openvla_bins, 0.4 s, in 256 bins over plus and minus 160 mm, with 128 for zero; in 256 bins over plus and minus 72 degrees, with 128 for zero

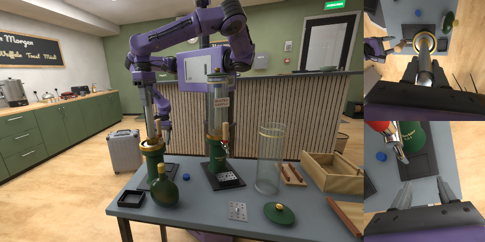R -111 122 919, -4 99 -16, -97 0 24, 56. L -141 -77 675, 6 96 29, -37 29 -88, 31. Base. Camera 498, -7 -95 -29

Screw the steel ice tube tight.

128 128 128 128 128 128 152 128 128 128 132 192 147 0 128 128 128
